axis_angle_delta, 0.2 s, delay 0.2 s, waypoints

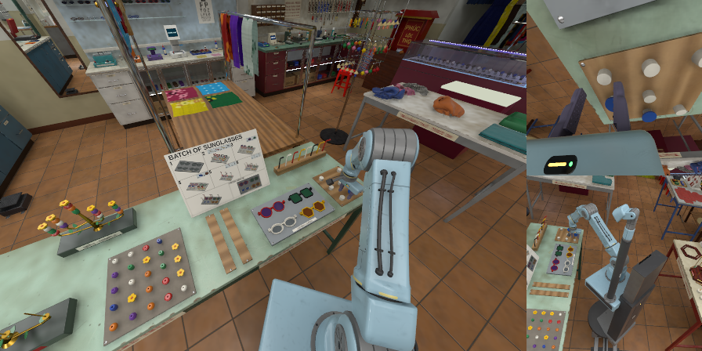R 638 -24 53, 0 0 -100, 73 69 0, 42. Base. Head 15 46. Camera 18 205 713, 67 18 -72, 26 -97 0

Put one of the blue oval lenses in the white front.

position: 5.1 -4.9 0.7; rotation: -0.03 -0.32 0.95 0.4
base: 0.0 0.0 0.0
head: -0.2 0.0
